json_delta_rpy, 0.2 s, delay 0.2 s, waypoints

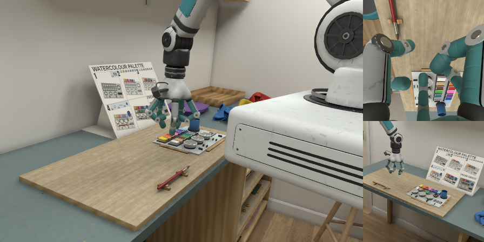R 538 -102 139, 0 0 -100, 75 -66 0, 53, tips 0 -35 147, 26 -8 108, 20 28 147, -21 28 146, -26 -8 109. Base. Camera -45 569 406, 61 -75 -27, -76 -65 9

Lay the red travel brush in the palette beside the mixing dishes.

{"arm": {"position": {"x": -21.6, "y": 14.3, "z": -3.8}, "rotation": {"roll": 0.3, "pitch": 0.3, "yaw": -30.8}, "thumb": {"thumb_x": 0.0, "thumb_y": 0.2, "thumb_z": 0.2}, "index": {"index_x": -0.4, "index_y": 0.4, "index_z": 0.1}, "middle": {"middle_x": -0.1, "middle_y": -0.1, "middle_z": 0.1}, "ring": {"ring_x": -0.1, "ring_y": 0.3, "ring_z": 0.1}, "little": {"little_x": -0.1, "little_y": 0.0, "little_z": -0.1}}, "base": {"forward": -0.3, "left": 0.7, "turn_left": 0.0}}
